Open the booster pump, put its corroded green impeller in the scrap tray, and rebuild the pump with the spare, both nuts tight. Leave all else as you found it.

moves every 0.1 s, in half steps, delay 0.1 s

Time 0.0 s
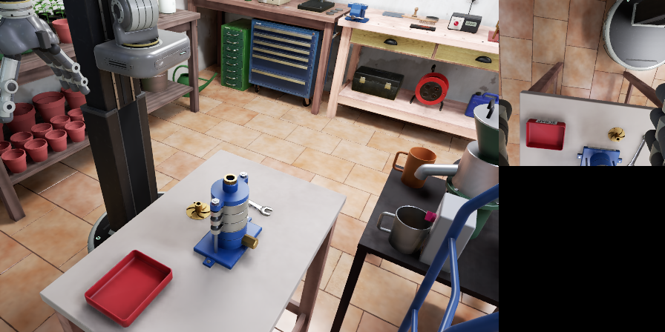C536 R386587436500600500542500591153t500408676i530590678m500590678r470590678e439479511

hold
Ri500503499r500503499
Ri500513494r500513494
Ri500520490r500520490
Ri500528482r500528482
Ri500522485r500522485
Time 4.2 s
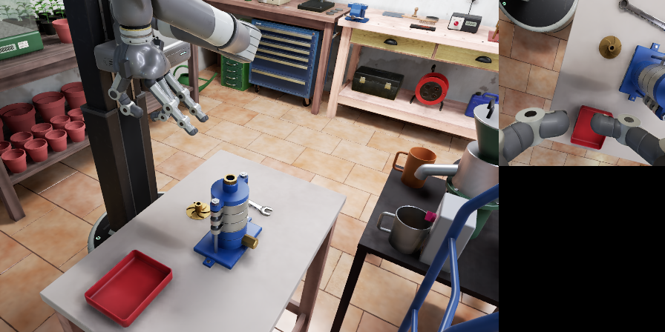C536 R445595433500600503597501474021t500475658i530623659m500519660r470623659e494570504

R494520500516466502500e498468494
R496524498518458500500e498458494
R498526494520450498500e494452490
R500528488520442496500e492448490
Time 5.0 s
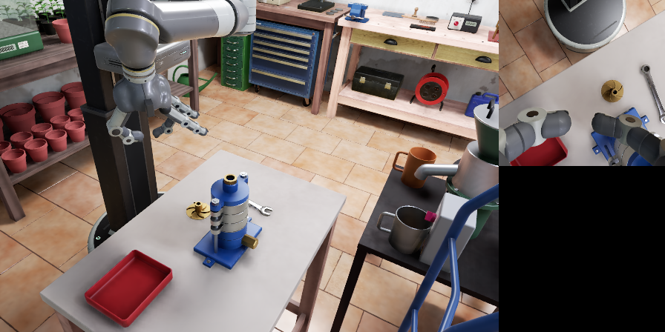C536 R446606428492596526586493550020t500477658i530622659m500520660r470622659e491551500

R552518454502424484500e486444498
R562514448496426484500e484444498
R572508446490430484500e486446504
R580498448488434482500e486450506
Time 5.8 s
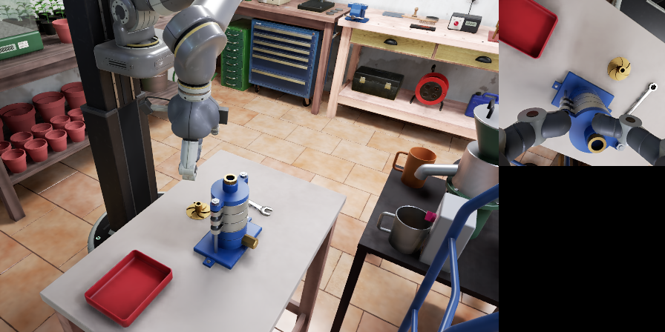C536 R476608406494599508500492600020t500477658i530622659m500520660r470622659e484529499

R550482478488476490500e494478508
R530488486492484494500e496484506
R514494494496492496500
hold
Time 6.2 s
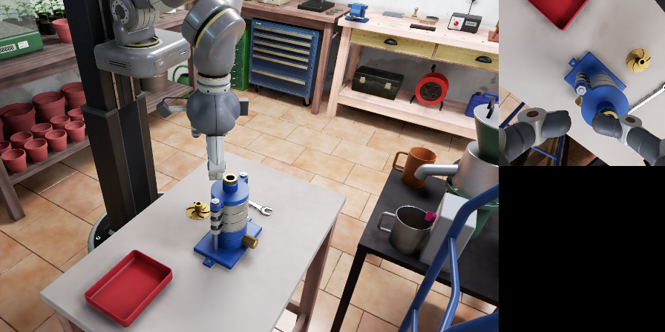C536 R485605402499600501482499598020t500477658i530622659m500520660r470622659e482524500

hold
hold
hold
R500512500500494500500
R500526502500488500500
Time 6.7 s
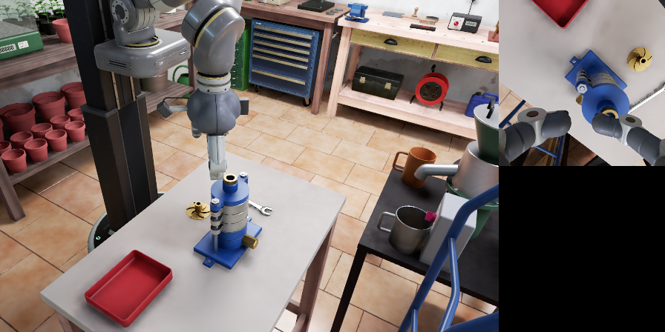C536 R486605402500600500482500598020t500477658i530622659m500520660r470622659e482523500

R502546504500478500500
R502560504498472500500
R500566502500468500500
R500564500500470500500
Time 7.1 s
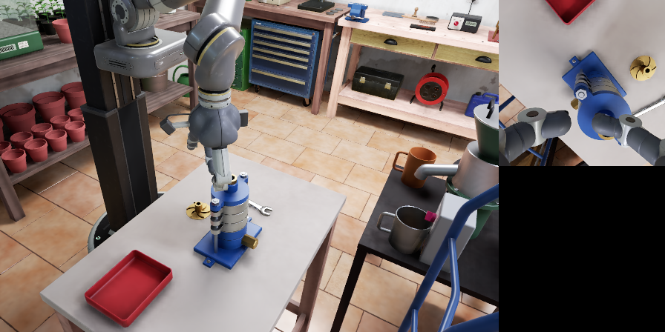C536 R486614403500600500467500594020t500477658i530622659m500520660r470622659e483526499

R498550498500476500500
R500532500500484500500
R500514500498492500500
hold
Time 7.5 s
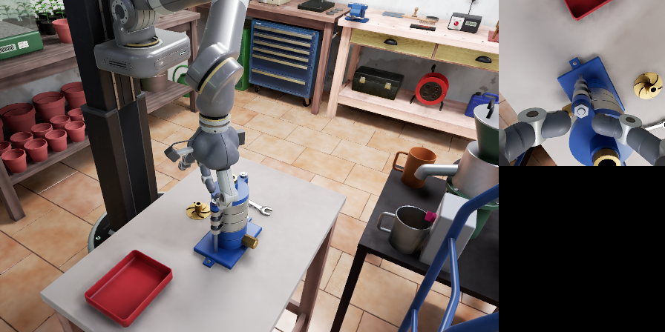C536 R486625402500600501450499587020t500477658i530622659m500520660r470622659e483529497

R500500502
hold
hold
R498506500
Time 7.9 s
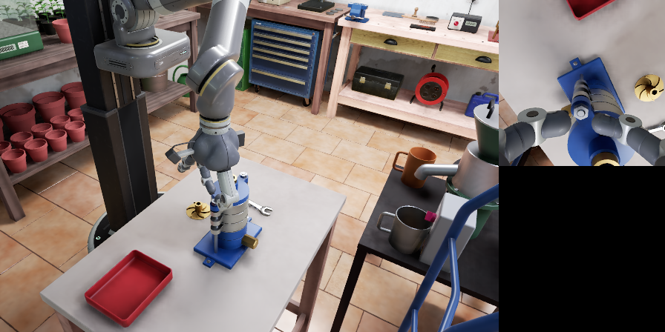C536 R486626403500600500449500586020t500477658i530622659m500520660r470622659e483529498

R498512502
R498516502
R500514502t500504500i500502498m500496500r500502498
R500508500t500505500m500495500
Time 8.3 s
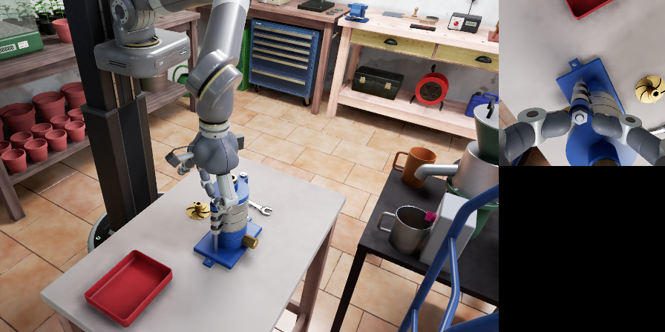C536 R486628403500600500449500586020t500477658i530622659m500520660r470622659e484530497

R500502500m500495500
R500500500500498500500t500499500i500503497m500495500r500503497
Rm500495500
Rm500495500
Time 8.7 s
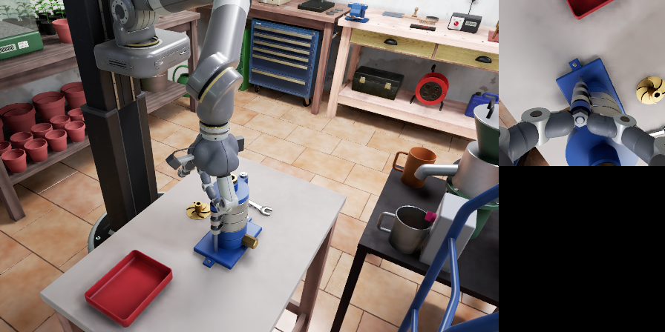C536 R486629403500600500449500586012t500480658i530621660m500515660r470621660e484531497

Rt500503499i500502498m500496498r500502498
Ri500501499r500501499
R500500498500498500500t500505498i500501499m500496497r500501499
Ri500501499r500501499
R500500500500494500500t500504499
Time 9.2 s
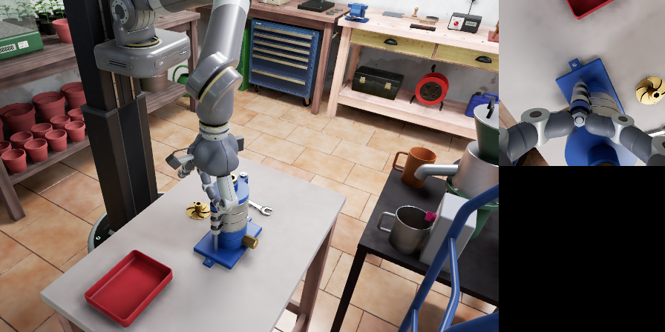C536 R486629403500600500448500585010t500480658i530619662m500513660r470619662e484531497

R500502500500466500500
R498502500500436500500
R498502500500422500500
R500502500502422500500
